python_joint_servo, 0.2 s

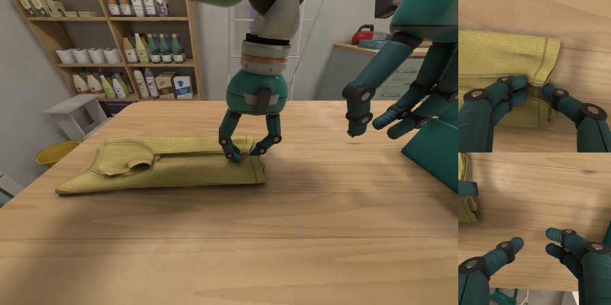R joints 94 71 -81 128 -89 79 -21, 365 -187 113, 1 -1 -100, 14 -99 1, 28, tips 0 -23 145, 12 22 146, -12 22 146. L joints 89 23 -80 88 -101 86 -3, 421 -33 18, 1 7 -100, 5 -100 -7, 18, tips 0 18 145, 12 -17 146, -12 -17 146. Torso joints 470. Base. Head 0 40. Camera 192 0 210, 77 0 -64, 0 -100 0
right.servo_j([1.633, 1.237, -1.419, 2.232, -1.552, 1.373, -0.361])
right.gripper.move(0.028)
right.move_thumb(0.000, -0.023, 0.145)
right.move_index(0.012, 0.022, 0.146)
right.move_middle(-0.012, 0.022, 0.146)
left.servo_j([1.560, 0.398, -1.389, 1.532, -1.762, 1.501, -0.060])
left.gripper.move(0.018)
left.move_thumb(0.000, 0.018, 0.145)
left.move_index(0.012, -0.017, 0.146)
left.move_middle(-0.012, -0.017, 0.146)
torso.move(0.470)
base.move(0.000, 0.000, 0.000)
head.move(0.000, 0.698)

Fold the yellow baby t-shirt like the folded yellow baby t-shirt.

right.move_index(0.012, 0.022, 0.147)
left.servo_j([1.557, 0.404, -1.391, 1.536, -1.762, 1.500, -0.062])
left.gripper.move(0.010)
left.move_thumb(0.000, 0.013, 0.145)
left.move_index(0.012, -0.014, 0.146)
left.move_middle(-0.012, -0.013, 0.146)
